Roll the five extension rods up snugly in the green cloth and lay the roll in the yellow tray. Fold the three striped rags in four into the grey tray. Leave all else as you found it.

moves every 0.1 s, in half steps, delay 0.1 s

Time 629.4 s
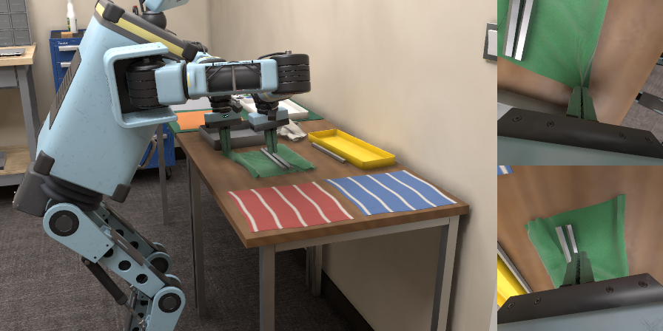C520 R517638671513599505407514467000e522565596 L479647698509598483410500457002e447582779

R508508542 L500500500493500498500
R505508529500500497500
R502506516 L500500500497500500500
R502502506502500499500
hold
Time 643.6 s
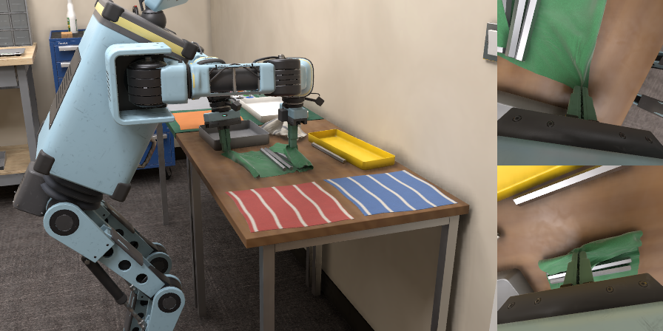C520 R533639686500600500532499405002e519570612 L479647698511597478410500457002e445582780

hold
hold
hold
hold
hold
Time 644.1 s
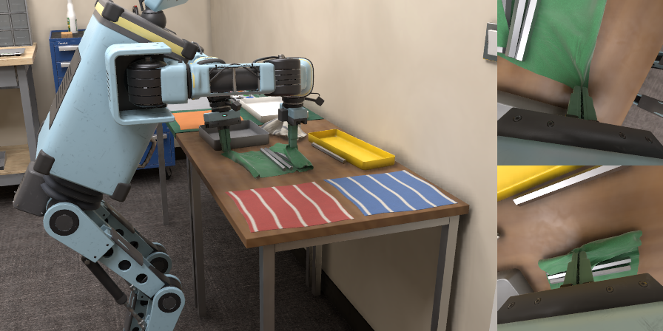C520 R533639686500600500532499405002e519570612 L479647698511597478410500457002e445582780

hold
hold
hold
hold
hold
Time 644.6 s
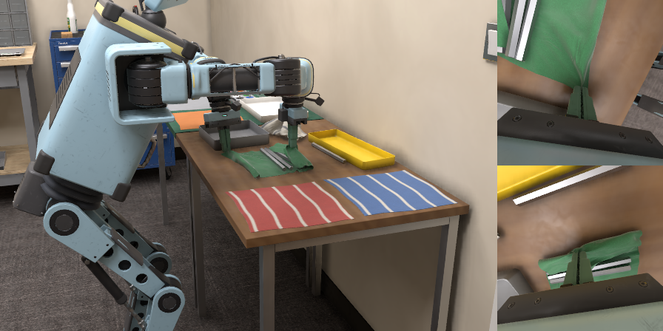C520 R533639686500600500532499405002e519570612 L479647698511597478410500457002e445582780

L500496500
L500490500
L501484502
L502480503
L505476503
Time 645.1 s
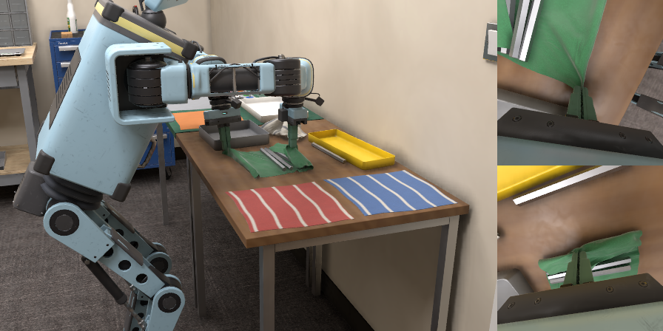C520 R533639686500600500532499405002e519570612 L480644698511597478410500457002e445580781

L505474503501498502500
L507472502
L508472504
L509474505e503478500
L511476507
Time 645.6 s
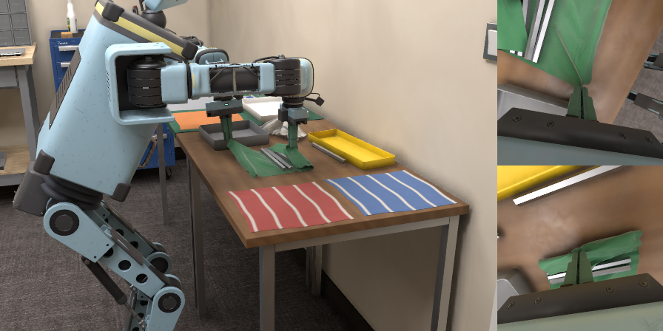C520 R533639686500600500532499405002e519570612 L482637699510597479410500456002e445576781

L513476507
L515476506
L513478507
L515478509
L515480509
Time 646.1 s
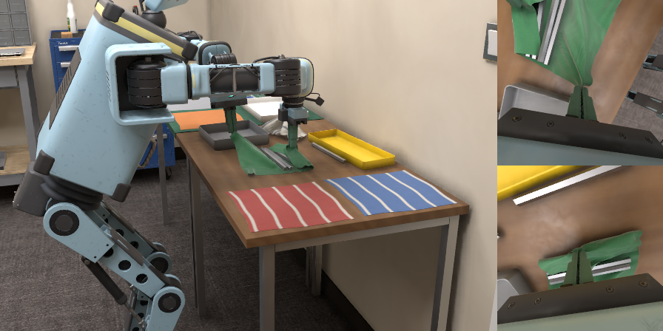C520 R533639686500600500532499405002e519570612 L486631701510597479410500456002e445572781

L513482507
L512486506
L509490505
hold
hold
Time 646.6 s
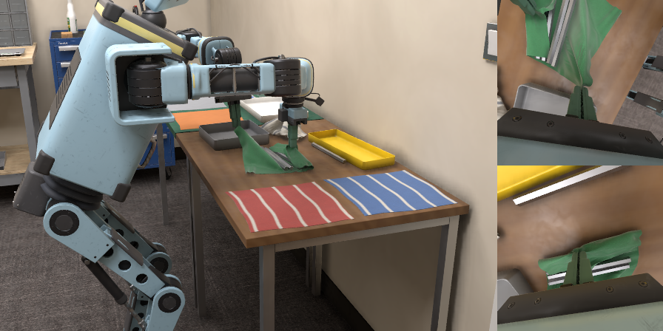C520 R533639686500600500532499405002e519570612 L488628703510597479410500456002e445571782

L500500500
hold
hold
hold
hold
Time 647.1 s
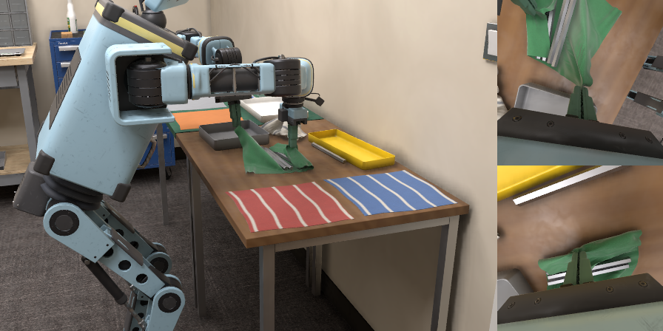C520 R533639686500600500532499405002e519570612 L488628703510597479410500456002e445571782

hold
hold
R496498501
R492498499502498499500
R486498498502496499500
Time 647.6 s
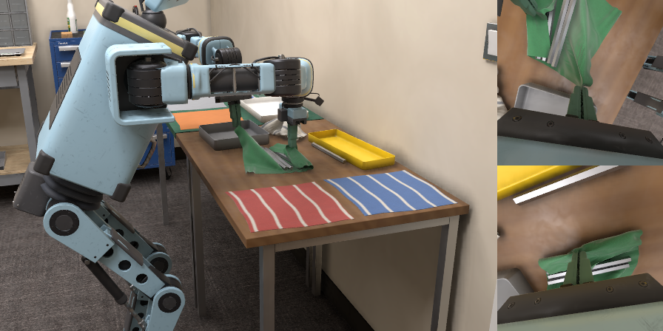C520 R532639686501600500533500406002e519570612 L488628703510597479410500456002e445571782

R482500496501494502500
R479502496501494502500
R476506496500494500500
R476512496500494500500
R478516497
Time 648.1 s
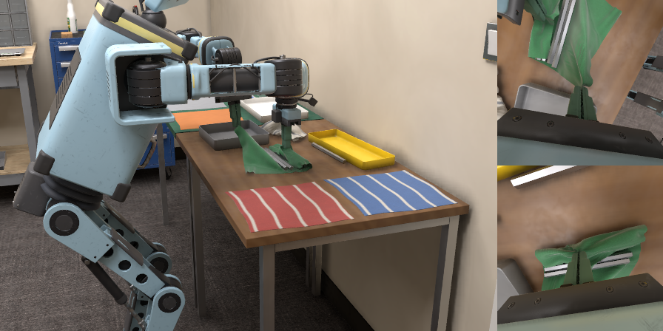C520 R527640685500600501538500407002e519570610 L488628702510597479410500456002e445571782

R483516498500496500500
R488516497500496500500
R490514497
R494510499
R497506500500498500500
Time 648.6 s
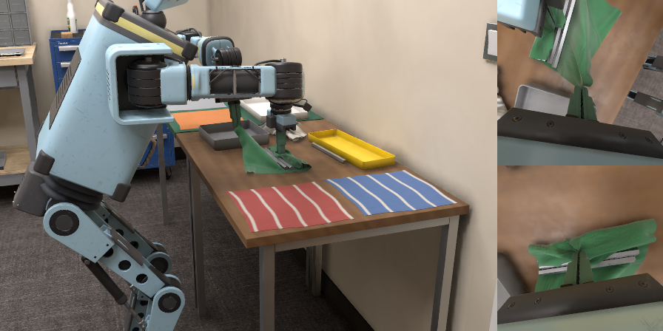C520 R524644685500600501540500408002e519572609 L488628702510597479410500456002e445571782

hold
hold
hold
hold
hold
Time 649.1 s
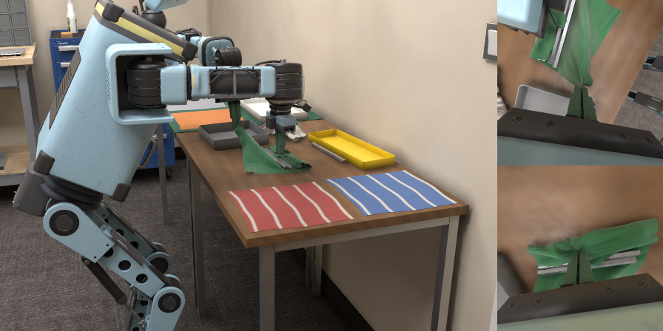C520 R523644685500600501541500409002e519572609 L488628703510597479410500456002e445571782

hold
R500500500498502501500
R500500500498502501510
R498500501498500501507
hold
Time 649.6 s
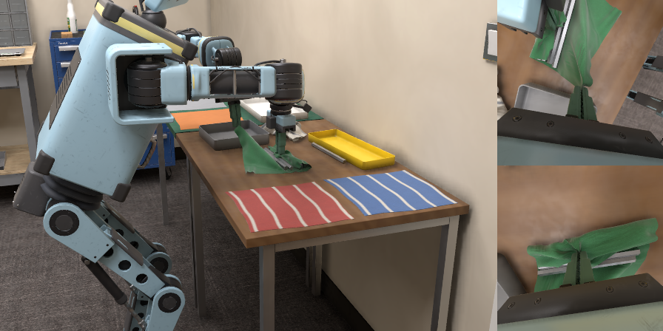C520 R523644685500600500540500408009e519572610 L488628703510597479410500456002e445571782

hold
hold
hold
R500500500500500500508
hold
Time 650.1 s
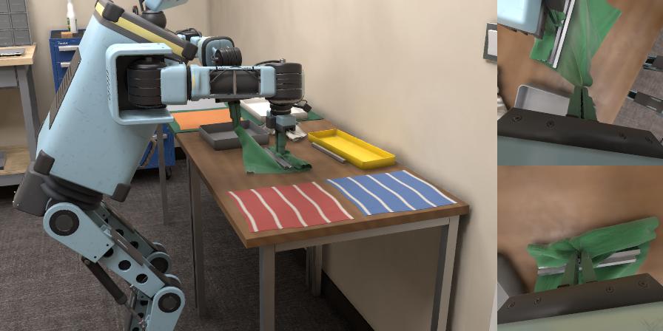C520 R523644685499600500540500408016e519572610 L488628703510597479410500456002e445571782

R500502500
hold
R500500500500500500508
R500500500
hold
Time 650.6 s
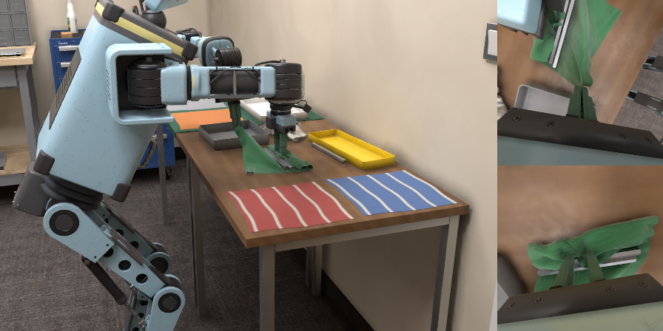C520 R523644685499600500540500408024e519572610 L488628703510597479410500456002e445571782

R500502500
R500502500500500500508
hold
hold
hold
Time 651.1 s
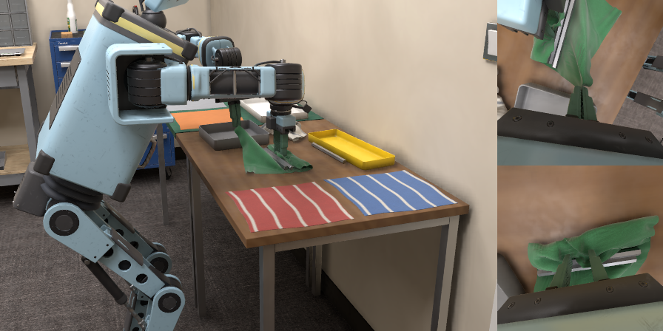C520 R523645685500600500540500408032e519573610 L488628703510597479410500456002e445571782

hold
hold
hold
hold
R500496500 L496504498
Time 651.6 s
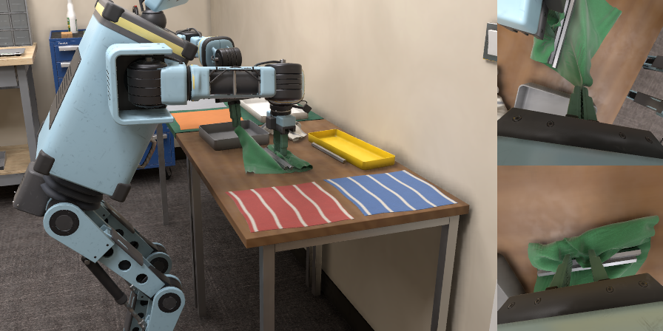C520 R523645685499600500540500408032e519573610 L488628703510597479410500456002e445571782

R500492500 L492510493
R500488500 L487518490
R499484498502500499500 L486522488499502498500
R499482498 L482526486
R502480499 L482530486
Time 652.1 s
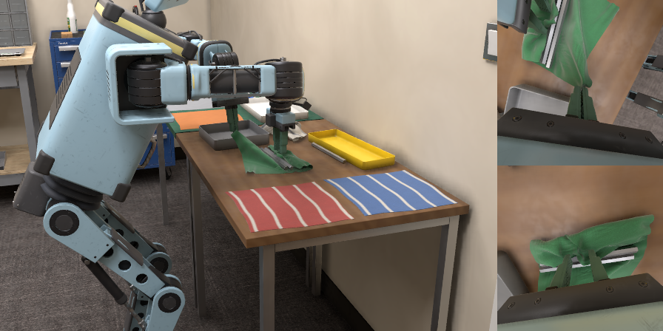C520 R523641685500600500540500408032e520571609 L485633700511597478410500457002e445574781

R502482496 L482534486
R499484493 L483534488e503514498
R497488487 L485534491
R499488483 L485534494
R500490480 L486534495
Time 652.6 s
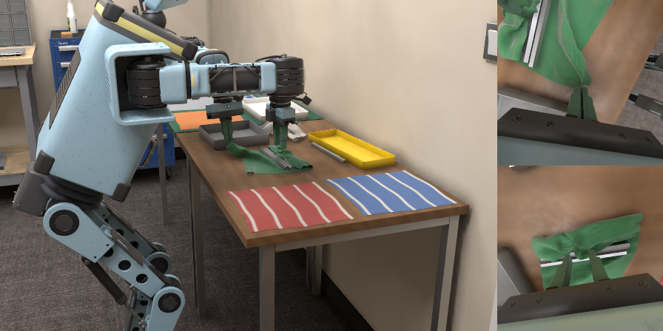C520 R523637682500600500540500408032e520568606 L481642697511597478410500457002e446579780

R500490480 L489530499
R498494484 L493524501
R499496488 L494516502
L497508500
R500500497
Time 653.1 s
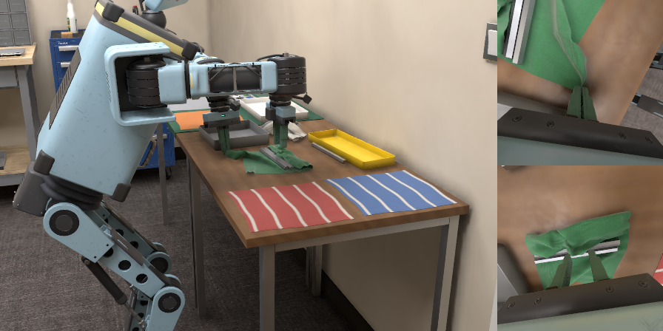C520 R523636678500600500540500408032e521567602 L479647697511597478410500457002e445582780

L500500500
hold
hold
L500502500501500502500
L500502500504500502500
L500502500508500504500
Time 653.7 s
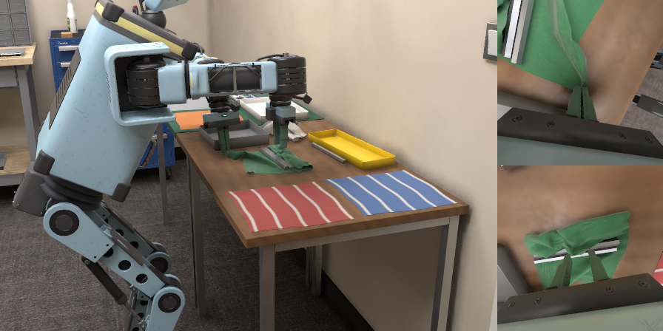C520 R523636678500600500540500408032e521567602 L479648697510597479410500457002e446582780

L500504500511500504500
L500504500512500506500
L501504502513500507500
L500504500513498507500
L500506500513498507500
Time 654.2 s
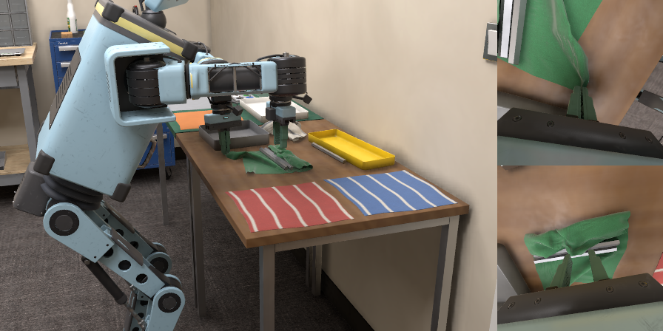C520 R523636678500600500540500408032e521567602 L479649697505599490410500457002e453582775

L498506501512500506500
L498504501512500506500e524492481
L500502500508500504500
L500502500505500503500
hold
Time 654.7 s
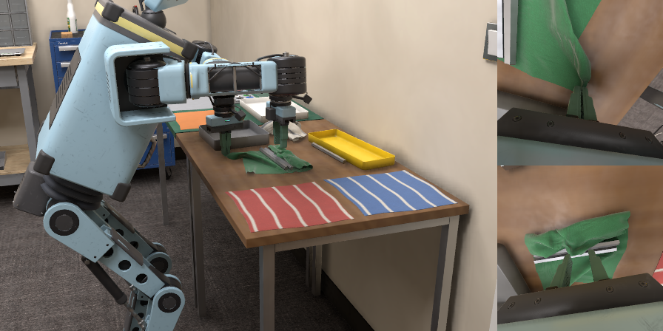C520 R523636678500600500540500408032e521567602 L479650697500600499410500456002e458581771

L500502500
hold
hold
L500502500500500500510
L498502501500500500507
L497502500500500500508
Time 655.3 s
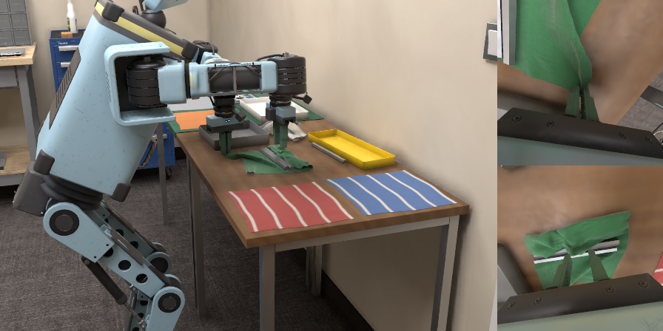C520 R523636678500600500540500408032e521567602 L479650697500600500410500456008e458581771

L494502499
L494502499501500502507
L494502499
L496502498500500500507
L496502498
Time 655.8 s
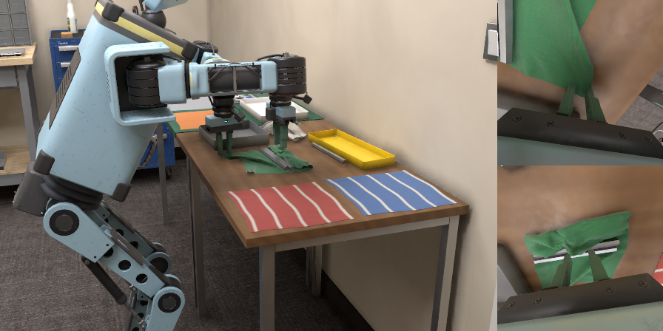C520 R523636678500600500540500408032e521567602 L478650697500600500410500456028e458581770

L496502498
hold
hold
hold
R502500496 L500488500
R505500491 L500474500500502500500
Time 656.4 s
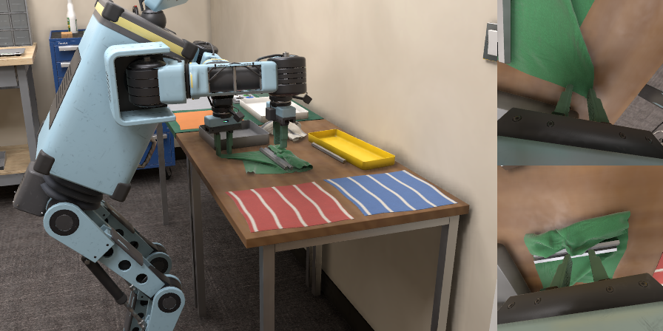C520 R523636678500600500540500408032e521567602 L477649697500600500410500456028e458581770

R509500483 L506468501499506498500
R513500477 L508470501500510500500
R516500475 L511476501500516500500
R516500475500498500497 L514482502500522500500
R516502475 L518486504500526500500
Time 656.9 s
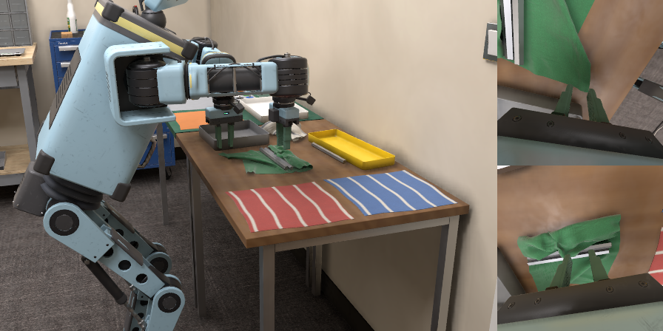C520 R526636673500600500540500408032e522567596 L479642697500600500406500465028e459576771

R516502478 L521486504500526500500
R517502479 L521488504500526500500
R518500481 L522490506500526500500
R519502482 L525492506502526499500
R518506484 L527492505502526499500
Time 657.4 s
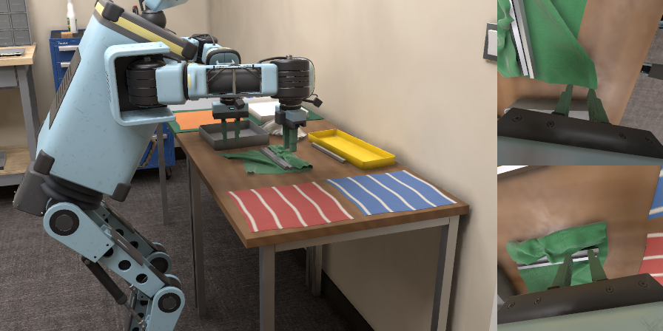C520 R531636667500600500541500409029e522567591 L485639698500600500401500489028e459573771

R516512488 L527494505500526500500
R515514490 L527494505500526500500e506486495
R512514493 L527496505500524500500
R509510495 L527496505500524500500
R504506499 L524498504500526500500
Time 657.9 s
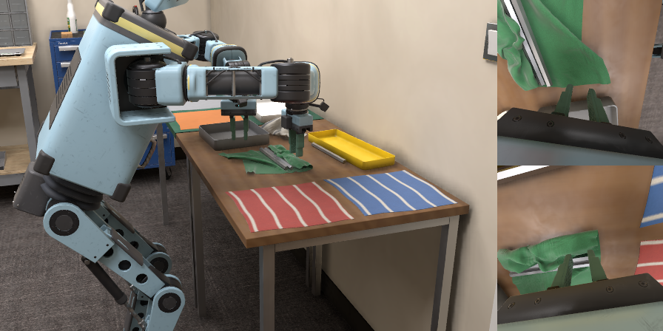C520 R534639664500600500541500409029e522569590 L492637700500600500401500513028e461571769

L524498504500526500500
L524500504500526500500
L522500503500526500500
L521500501500526500500
L518500501500526500500
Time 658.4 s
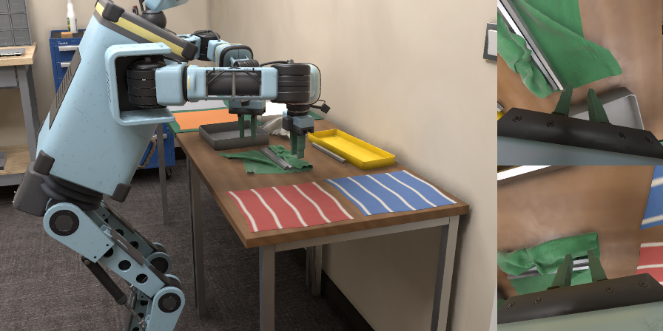C520 R535640664500600500541500409029e522569590 L498637701500600500407500537028e462571768

L517500499500524500500
L517500499499524498500
L517500499499526498500
L516500500500526500500
L517502499500526500500
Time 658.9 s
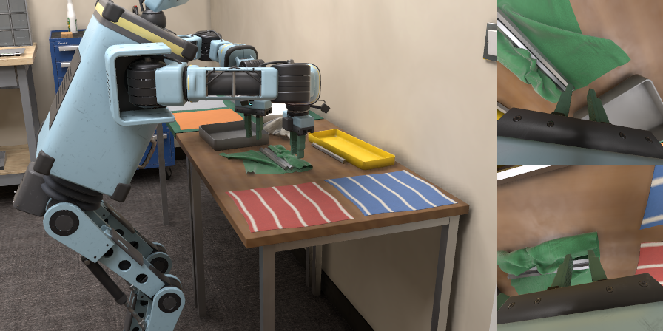C520 R535640664500600500541500409029e522569590 L503637701500600499418500558028e464571766

L517502499502526499500
L519502498502526499500
L519500498500524500500
L522502498500524500500e508494491
L523502500500526500500
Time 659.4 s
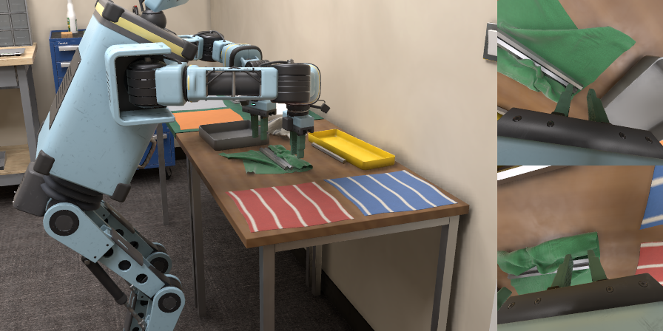C520 R535640664500600500541500409029e522569590 L508638700500600500434500575028e466571764

L524502499500526500500
L526502500500526500500
L528506501500524500500
L530510502500520500500
L527514502500516500500
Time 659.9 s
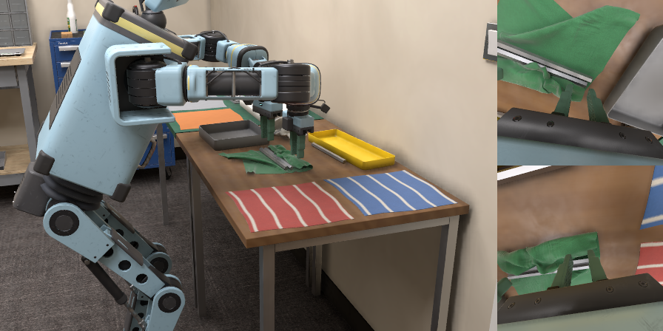C520 R535640664500600500541500409029e522569590 L515639701500600500454500589028e469571761

L521516501500512500500
L513510500
hold
hold
hold
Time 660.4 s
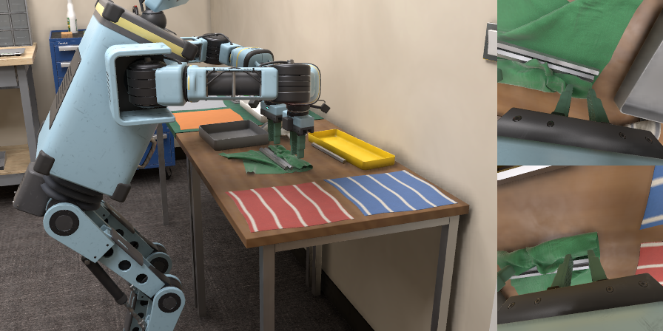C520 R535640664500600500541500409029e522569590 L518641701500600500460500592028e470572759

R499508498497500500500 L500508500
R496516498 L499516498502500499500
R494520499 L498520497
R497518500500502500500 L499518496
R499512498
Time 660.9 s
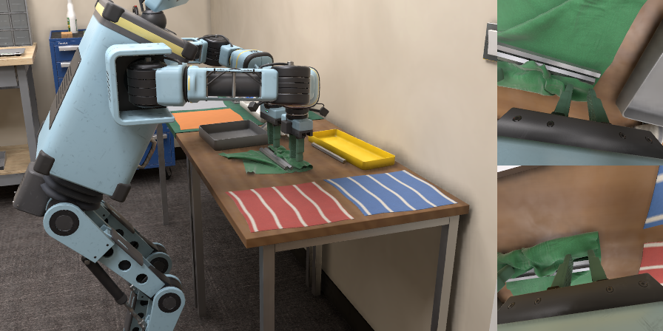C520 R534643664500600499540499408029e522571590 L518645700500600500460500592028e470574759

L500504500
R500500500
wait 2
R500502500 L500502500
R500504500 L500504500
R500504500 L500506500
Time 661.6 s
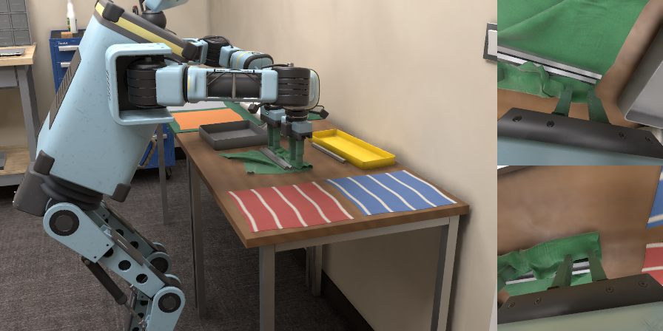C520 R534644664500600499540499408029e522572591 L518646700500600500460500592028e470575758

R500504500500500500494 L500506500500500500495
R500506500 L500504500
L500504500
R500506500
R500506500500500500495 L500506500500500500495
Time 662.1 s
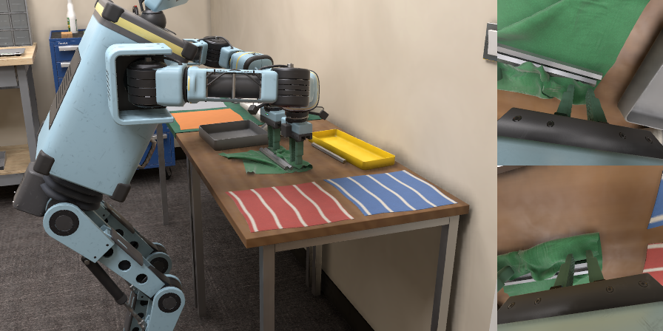C520 R534645664500600499540499408023e522572591 L518646700500600500460500592023e470575758

hold
R499504498498500501496 L500504500500500500495
hold
R502506499500500500496 L500504500500500500496
hold
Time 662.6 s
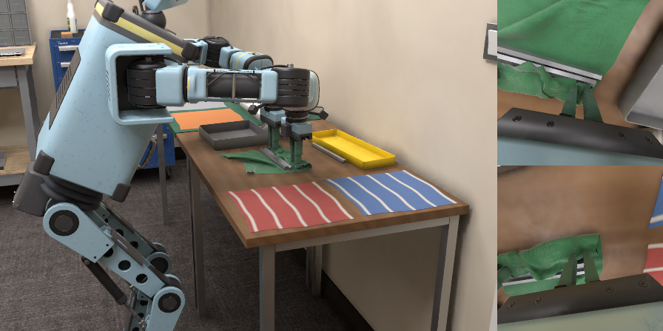C520 R534645664500600499540499408010e522572591 L518646700500600501460500592009e470575758

R500504497
hold
hold
hold
hold
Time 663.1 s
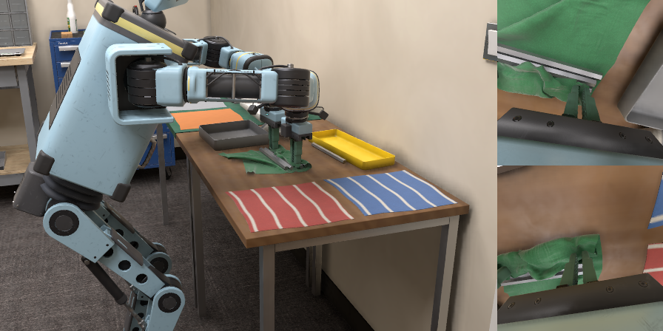C520 R534645664501600500540499408010e522572590 L518646700500600501460500592009e470575758

R500506500
hold
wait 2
R500504500 L500506500
hold
L500504500
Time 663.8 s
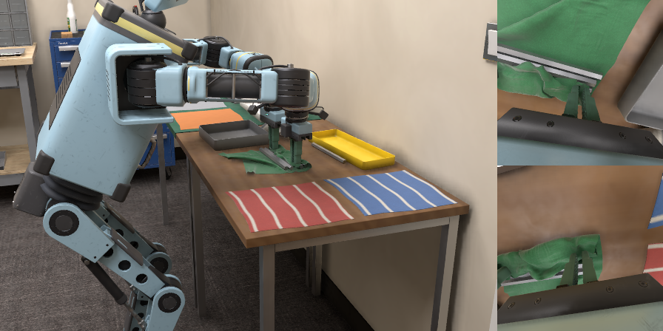C520 R534645664501600500540499408010e522572591 L518646700501600501460500592009e470575758

hold
hold
hold
hold
R500506500
hold
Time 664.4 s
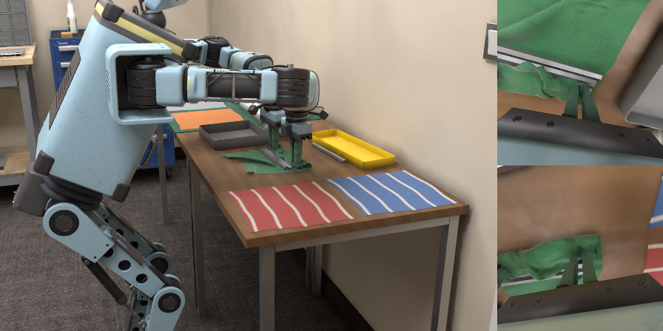C520 R534645664501600500540499408010e522572591 L518646700501600501460500592009e470575758

hold
R499504498
L500506500
hold
R502506499 L500504500
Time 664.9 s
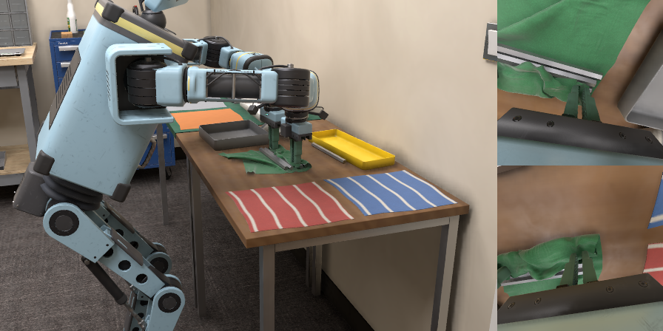C520 R534645664501600500540499408010e522572590 L518646700501600501460500592009e470575758

hold
hold
hold
R500504500
hold
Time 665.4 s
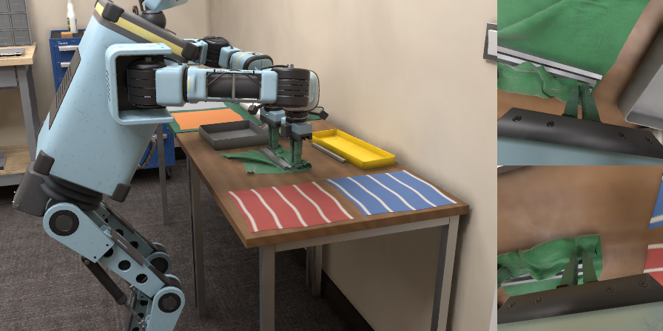C520 R534645664501600500540499408010e522572590 L518646700501600501460500592009e470575758

hold
L500506500
R500506500
L500504500
hold
hold
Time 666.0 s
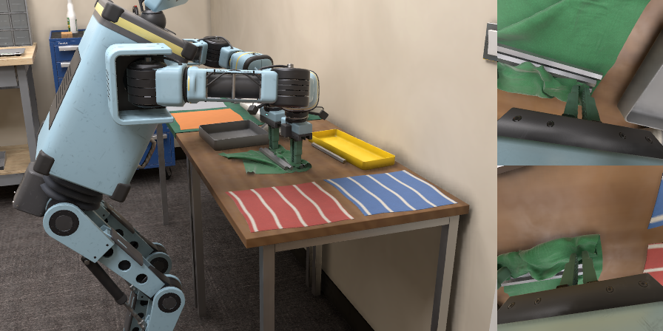C520 R534645664501600500540499408010e522572591 L518646700501600501460500592009e470575758

hold
R499504498
hold
hold
R502506499
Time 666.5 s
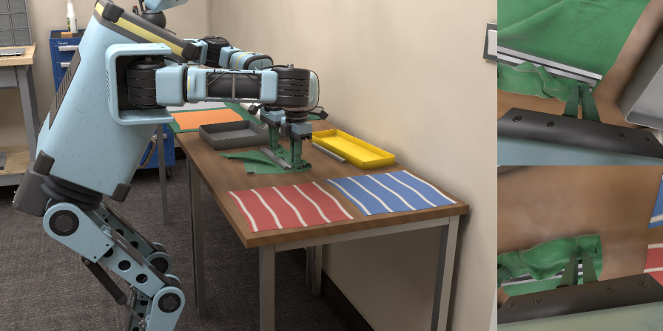C520 R534645664501600500540499408010e522572590 L518646700500600501460500592009e470575758

hold
L500506500
R500504500
hold
R500506500 L500504500
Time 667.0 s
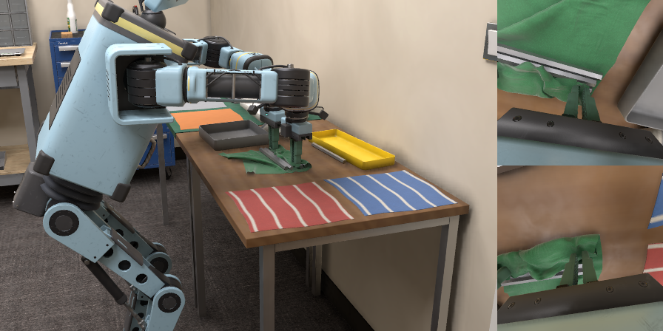C520 R534645664501600500540499408010e522572590 L518646700501600501460500592009e470575758

hold
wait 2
R502504499
R502504499498500501497 L500506500500500500497
hold
R499506498 L500504500
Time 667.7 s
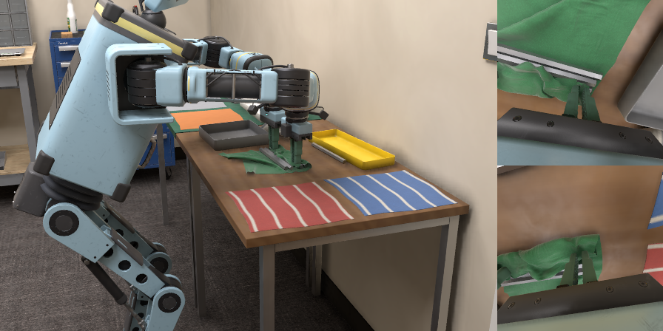C520 R534645664500600499540499408003e522572591 L518646700501600501460500592002e470575758

R499506498500500500504 L500504500498500501505
R500504500500500500495 L500504500498500501495
R500506500
hold
R499504498
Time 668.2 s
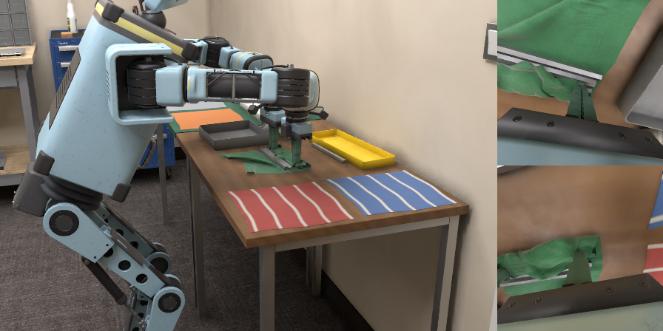C520 R534645664501600499540499408000e522572591 L518646700500600500460500592002e470575758

L500506500
hold
R500506500 L501504502
hold
hold
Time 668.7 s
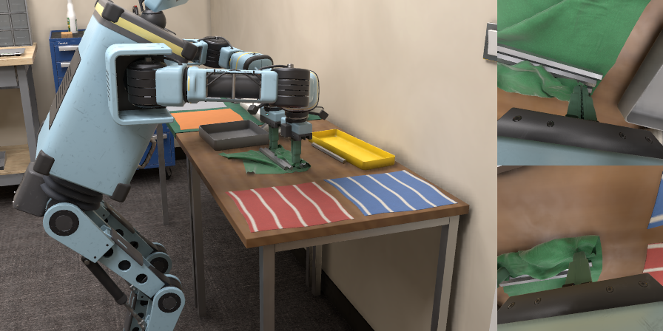C520 R534645664501600499540499408000e522572591 L518646700500600500460500592002e470575758

hold
hold
R499504498501500502510
R499504498501498502509
R500504500500498503515
